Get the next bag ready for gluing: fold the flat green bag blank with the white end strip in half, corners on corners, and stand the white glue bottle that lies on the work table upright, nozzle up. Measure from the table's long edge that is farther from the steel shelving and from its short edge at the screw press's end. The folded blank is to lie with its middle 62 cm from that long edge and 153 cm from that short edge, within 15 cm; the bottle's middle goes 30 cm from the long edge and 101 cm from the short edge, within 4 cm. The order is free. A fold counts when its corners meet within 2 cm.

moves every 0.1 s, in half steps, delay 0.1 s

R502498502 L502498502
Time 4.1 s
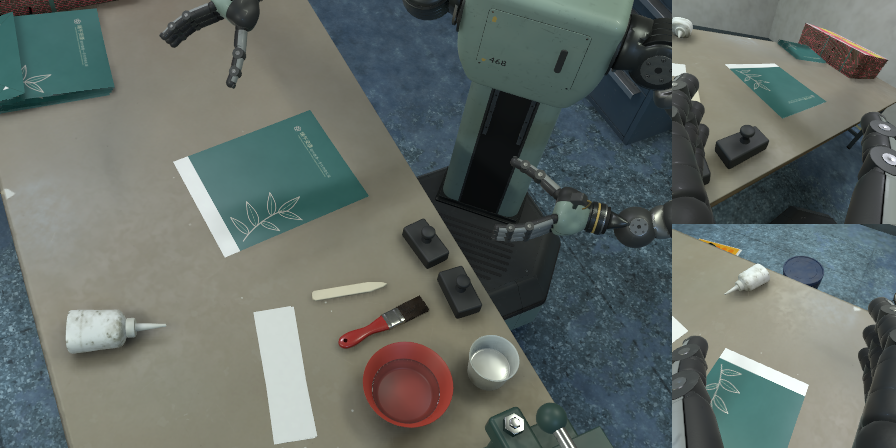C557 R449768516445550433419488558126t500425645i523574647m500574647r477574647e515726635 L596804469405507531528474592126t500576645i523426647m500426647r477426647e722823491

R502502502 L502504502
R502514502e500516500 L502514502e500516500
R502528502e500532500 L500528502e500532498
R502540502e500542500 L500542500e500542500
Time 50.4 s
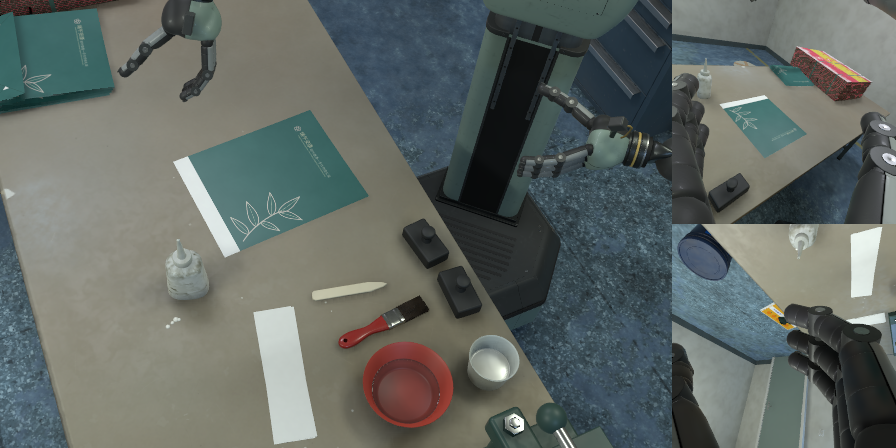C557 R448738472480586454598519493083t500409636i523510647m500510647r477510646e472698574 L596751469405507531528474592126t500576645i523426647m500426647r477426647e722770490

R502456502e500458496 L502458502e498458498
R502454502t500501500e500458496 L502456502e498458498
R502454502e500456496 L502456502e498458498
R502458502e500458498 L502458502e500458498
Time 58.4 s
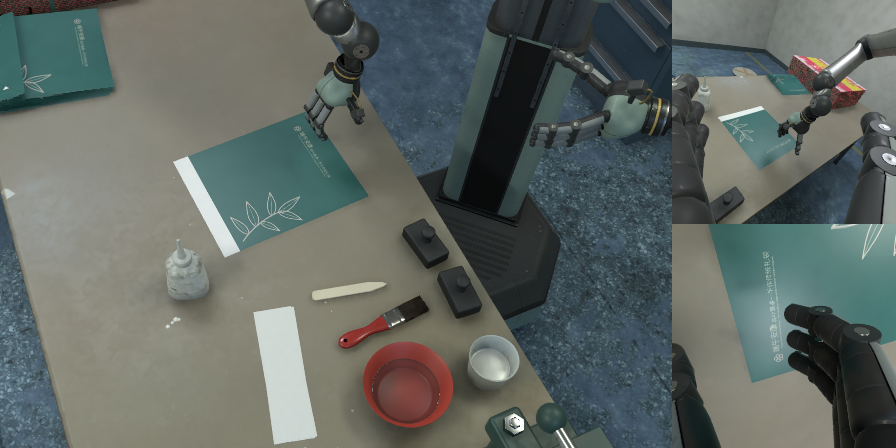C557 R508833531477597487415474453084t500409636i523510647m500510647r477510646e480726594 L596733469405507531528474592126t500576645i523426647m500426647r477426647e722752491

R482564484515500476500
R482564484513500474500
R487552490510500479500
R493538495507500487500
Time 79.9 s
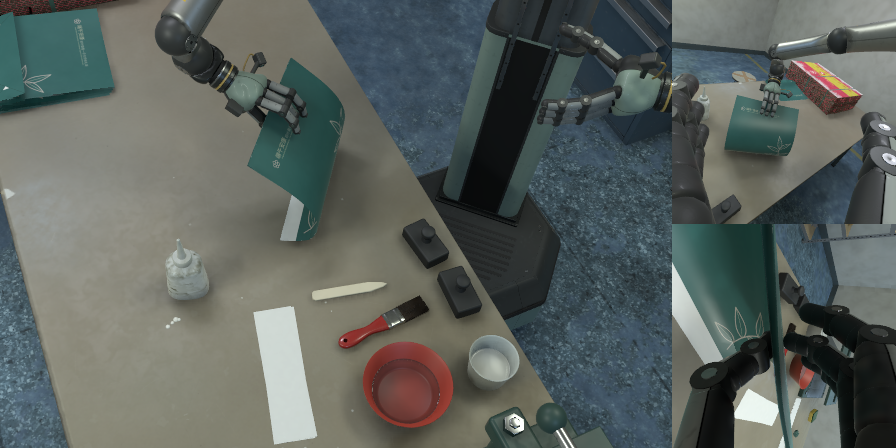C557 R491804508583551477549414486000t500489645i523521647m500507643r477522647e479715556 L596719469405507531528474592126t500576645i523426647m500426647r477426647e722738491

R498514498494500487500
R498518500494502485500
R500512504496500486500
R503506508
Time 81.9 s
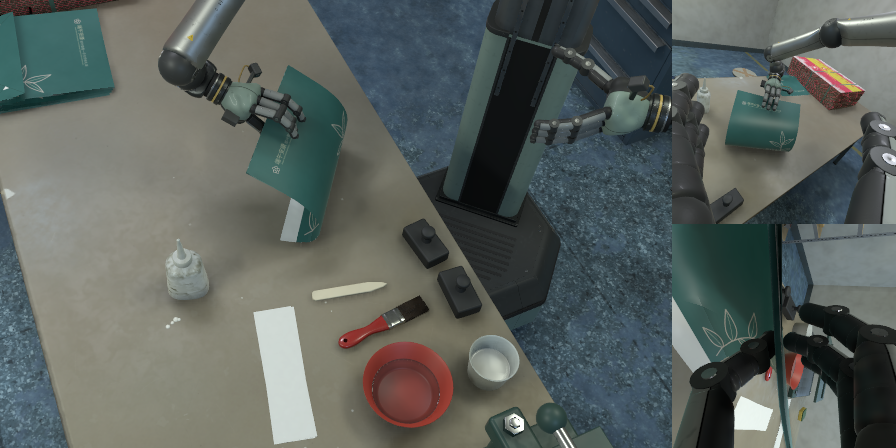C557 R490807508588541475540409489000t500489645i523521647m500507643r477522647e478723551 L596733469405507531528474592126t500576645i523426647m500426647r477426647e722751491

Re485512530 L502542502e500538500
Re484512534 L504540503e500536500
Re487512530 L504538503e498536500
Re488520534 L502534502e497546492
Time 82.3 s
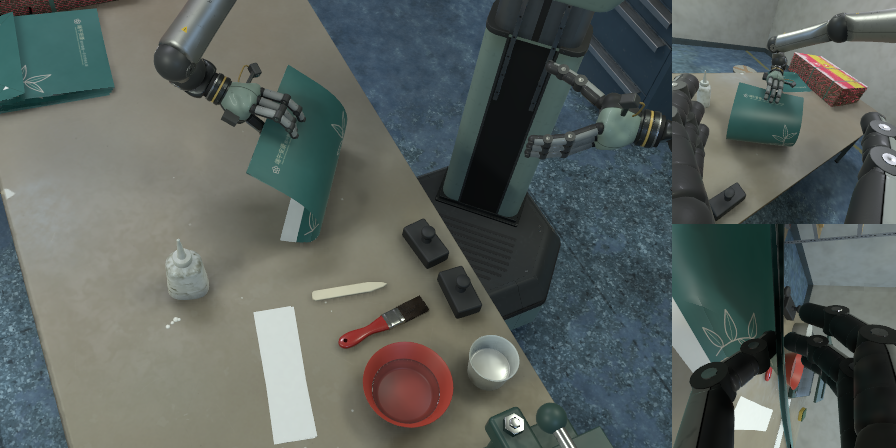C557 R490807508588541475540409489000t500489645i523521647m500507643r477522647e474726559 L596742469405507531528474592126t500576645i523426647m500426647r477426647e722759492

Re491516525 L502530500e497536494
Re491516523 L502528502e501538492
Re495506507 L502520502e500516500
R504500502e495512509 L502518502e505520493
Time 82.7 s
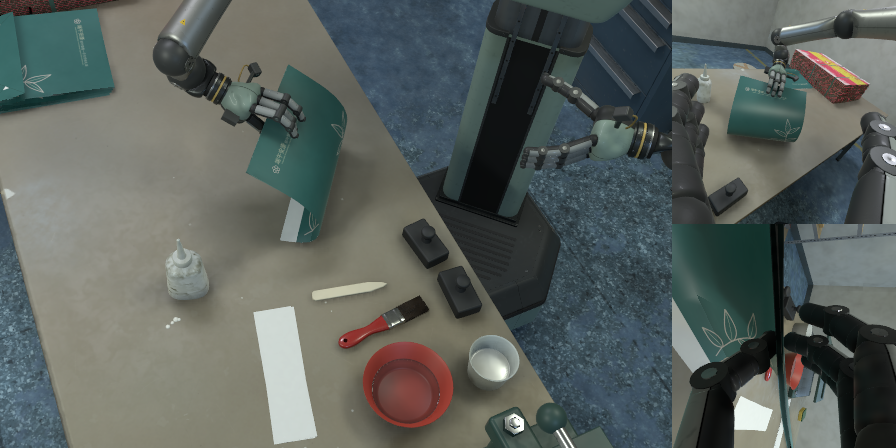C557 R490807508588541475540409489000t500489645i523521647m500507643r477522647e473728564 L596748469405507531528474592126t500576645i523426647m500426647r477426647e721765492

Re494518515 L504518503e501528488
R502498502e495512511 L504510502e499522492
Re496504502 Le500508496
L502500502
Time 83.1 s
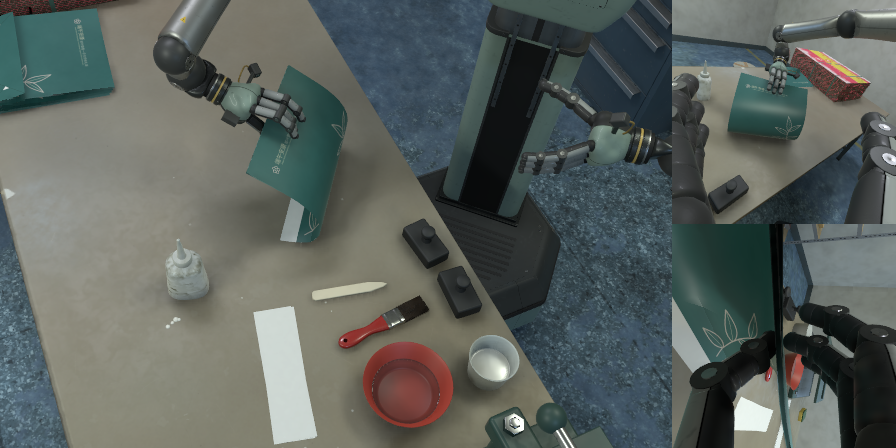C557 R490807508588541475540409489000t500489645i523521647m500507643r477522647e472731567 L596751469405507531528474592126t500576645i523426647m500426647r477426647e722769491

hold
hold
hold
R508522499500498502500e501504488
R514546496501496506500e502508486
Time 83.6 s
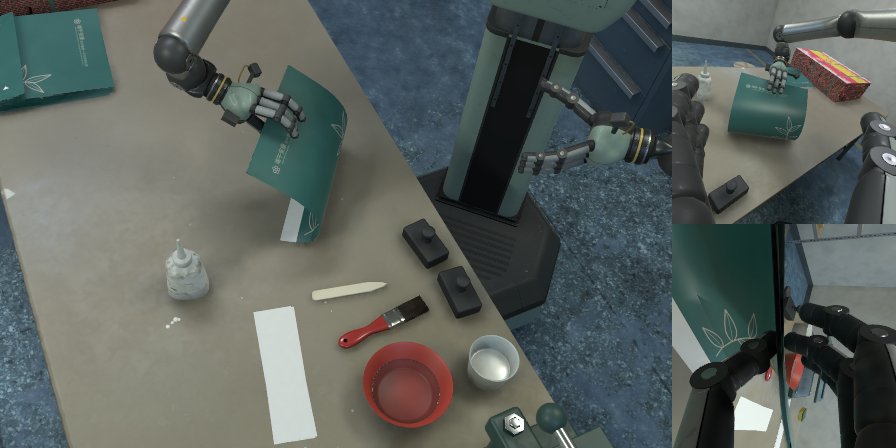C557 R490808508588541475540409489000t500489645i523521647m500507643r477522647e472731566 L596751469405507531528474592126t500576645i523426647m500426647r477426647e722769491

R516554496503494510500e503508488
R514554496503496512500e503510494
R516554496504496520500
R518552498505496528500
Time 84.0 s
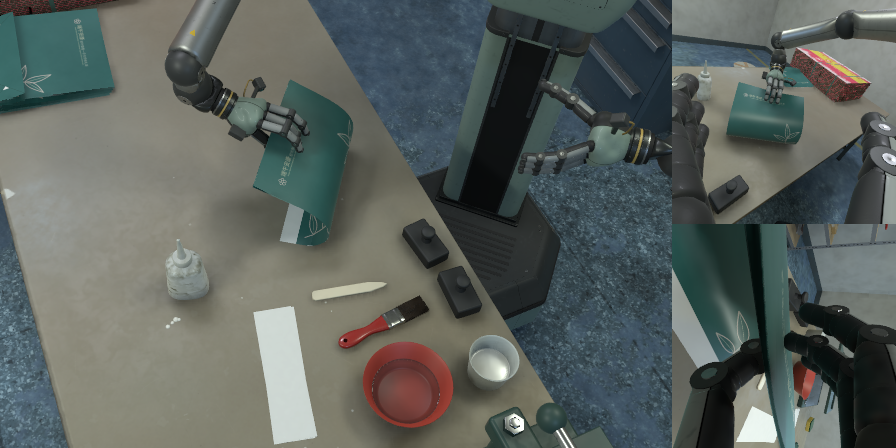C557 R494822507584550481549413488000t500489645i523521647m500507643r477522647e473733566 L596751469405507531528474592126t500576645i523426647m500426647r477426647e722769491

R518548496506498532500
R519546494506498534500
R517546494506498534500
R517546494506498534500
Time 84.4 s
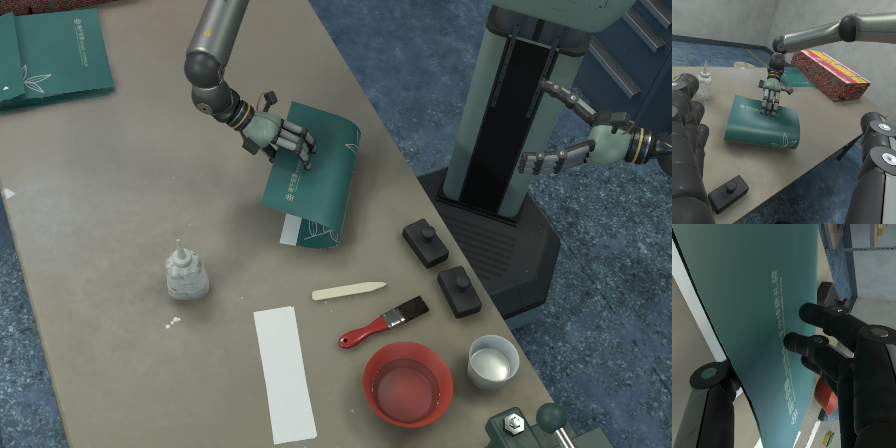C557 R498833505571569485568428486000t500489645i523521647m500507643r477522647e473733571 L596751469405507531528474592126t500576645i523426647m500426647r477426647e722769491

R518546496508500533500
R516542498506500530500
R514536498505500526500
R512530499505500522500
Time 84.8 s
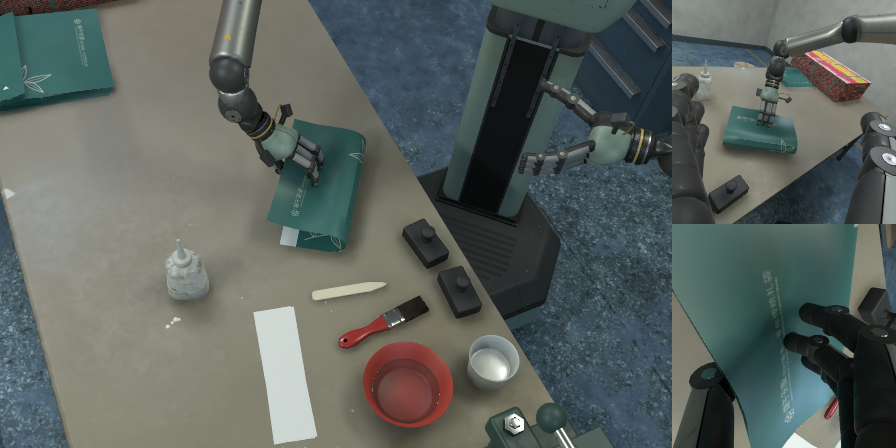C557 R500842505556582489581443483001t500489645i523521647m500507643r477522647e473734571 L596751469405507531528474592126t500576645i523426647m500426647r477426647e722769491

R508516499
hold
R502500502500500502500
hold
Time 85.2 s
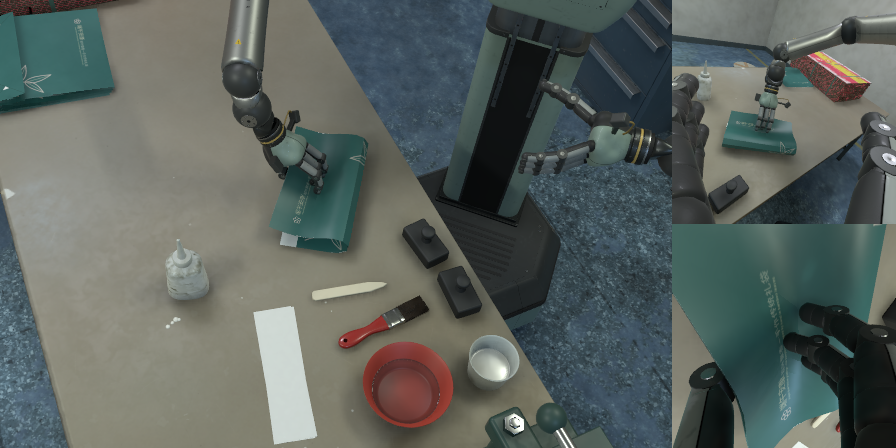C557 R501845504550586490584449482001t500488645i523521647m500507643r477522647e473735571 L596751469405507531528474592126t500576645i523426647m500426647r477426647e722769491

hold
R510506497500498502500
R517512494500498504500
R516518496501500506500
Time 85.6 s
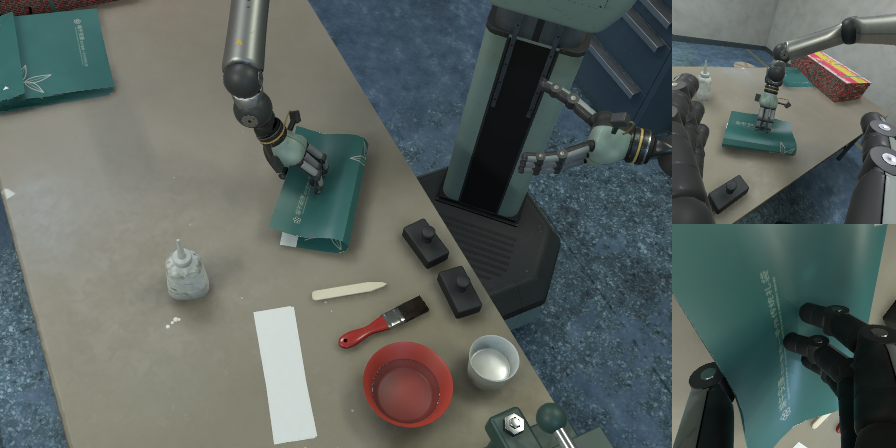C557 R502846504549587491585450483001t500488645i523521647m500507643r477522647e474736569 L596751469405507531528474592126t500576645i523426647m500426647r477426647e722769491

R508522499
R506526501
R504524502500498504500
R502516502
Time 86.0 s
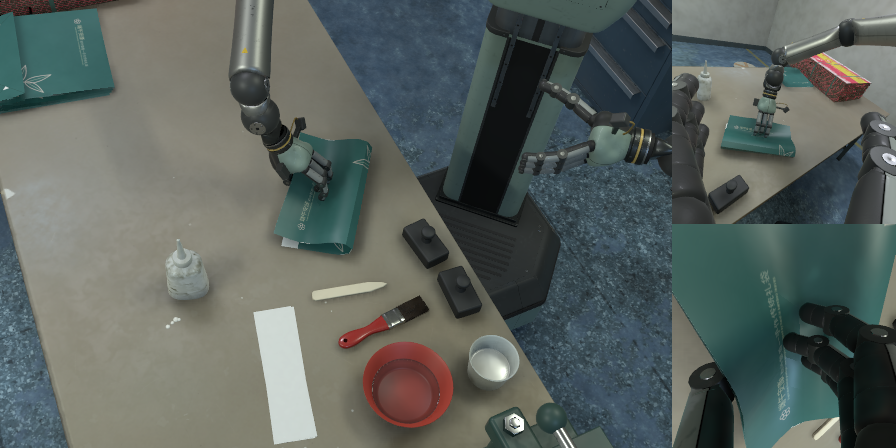C557 R504851503547588491586452483001t500488645i523521647m500507643r477522647e474738568 L596751469405507531528474592126t500576645i523426647m500426647r477426647e722769491

R502508502500500502500
R502508502
hold
hold
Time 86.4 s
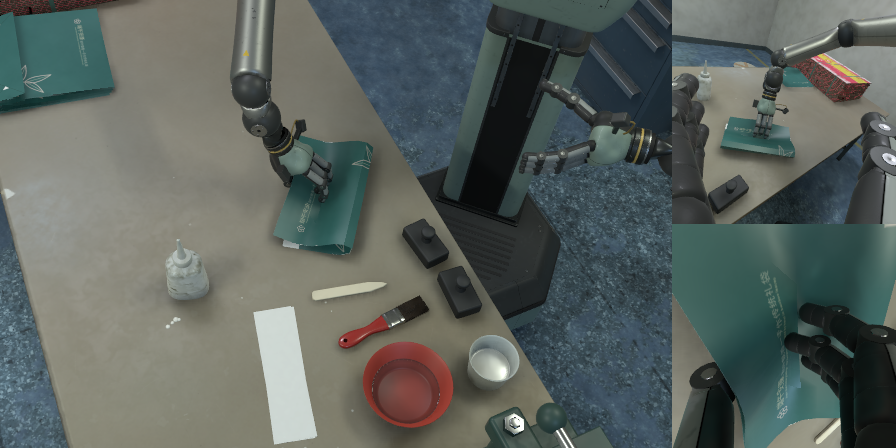C557 R504851503546588491586453483000t500490644i523521647m500508643r477522647e474738568 L596751469405507531528474592126t500576645i523426647m500426647r477426647e722769491

Lt500502497i500502499m500502499r500502499
Lt500494502i500508502m500508502r500508502
Lt500474508i500509502m500509502r500509502
Lt500474508i500510502m500510502r500510502
Lt500471506i500508501m500508501r500508501
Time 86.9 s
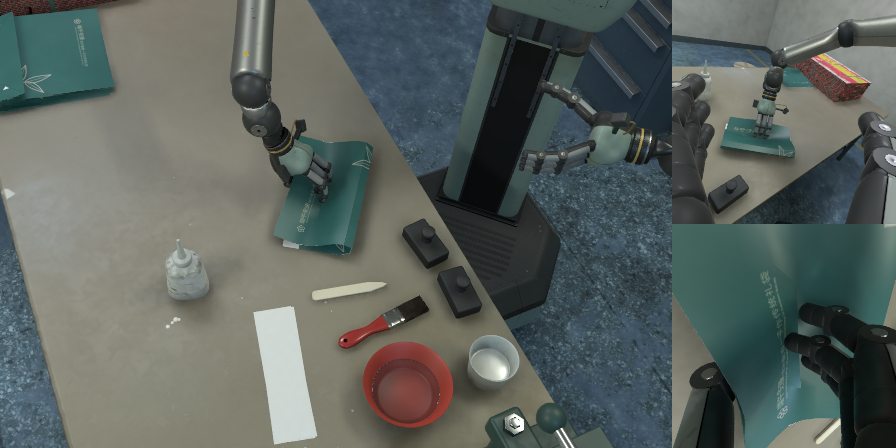C557 R504851503546588491587453483000t500490644i523521647m500508643r477522647e474738568 L596751469405507531528474592113t500565649i523434648m500434648r477434648e722769491

Lt500468502i500507501m500507501r500507501
Lt500468499i500507500m500507500r500507500
Lt500468496i500506500m500506500r500506500
Lt500468492i500506500m500506500r500506500
